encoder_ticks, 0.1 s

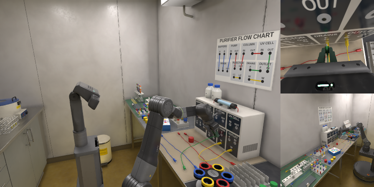R joints -26 33 68 -16 54 34, 682 178 119, 49 -1 -87, -2 -100 0, 13. Torso joints 306. Base. Camera -92 -683 683, 26 94 -23, 96 -28 -4
1752,2421,2822,1863,2659,2437,13,306,0,0,2048

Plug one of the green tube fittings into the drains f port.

1756,2436,2799,1861,2668,2434,0,306,0,0,2048
